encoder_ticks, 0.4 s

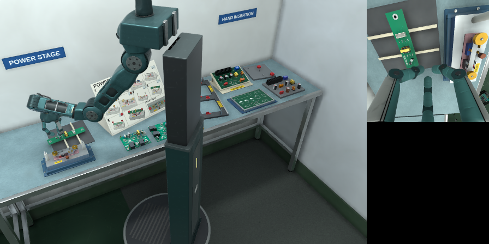R joints -15 33 71 -41 -103 -96, 554 54 106, -1 0 -100, -18 98 1, 20, tips 0 -18 152, 16 9 152, -16 9 153. Torso joints 741. Base. Camera -454 1007 1145, 25 -74 -62, -95 -32 -1
1879,2425,2850,1583,871,956,20,0,-18,152,16,9,152,-16,9,153,741,0,0,2048

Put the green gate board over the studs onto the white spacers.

1970,2477,2675,1596,905,1113,20,0,-18,152,15,9,152,-15,9,153,741,0,0,2048
